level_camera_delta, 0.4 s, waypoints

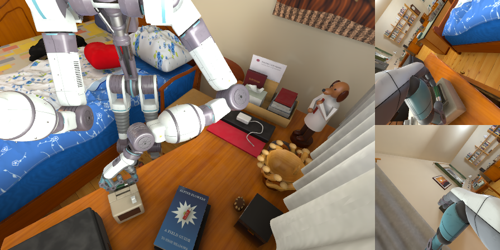R -400 249 74, 68 2 -73, -69 -31 -66, 119, tips 21 -14 152, 30 130 154, 6 130 155. L -232 766 344, 11 95 -28, 91 1 41, 29, tips 23 -25 133, 25 -92 135, 9 -56 78. Camera 833, 3 74 67, 100 -5 0

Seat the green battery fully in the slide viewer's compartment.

R500500500t500500500m500500500 L500487500514500505499t500500500i500500500m500502509
